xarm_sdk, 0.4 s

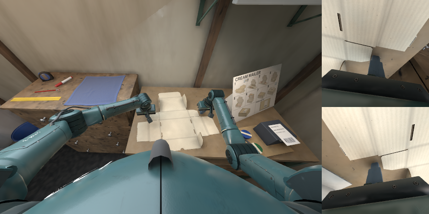R 576 -286 16, 24 3 -97, -9 100 1, 0. L 543 92 15, 25 4 -97, -11 99 1, 0. Base. Head 0 49. Camera 108 0 604, 66 0 -75, 0 -100 0
right.set_servo_cartesian([575.6, -285.7, 16.2, 179.7, 13.7, -174.9])
right.set_gripper_position(0)
left.set_servo_cartesian([543.4, 92.4, 15.2, 179.6, 14.6, -173.5])
left.set_gripper_position(0)
base.move(0.0, 0.0, 0.0)
head.move(0.0, 48.7)

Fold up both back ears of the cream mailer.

right.set_servo_cartesian([576.2, -276.6, 13.1, 179.6, 13.8, -174.9])
left.set_servo_cartesian([542.2, 86.4, 12.1, 179.6, 14.7, -173.5])
left.set_gripper_position(4)
base.move(-0.1, -0.1, 0.0)
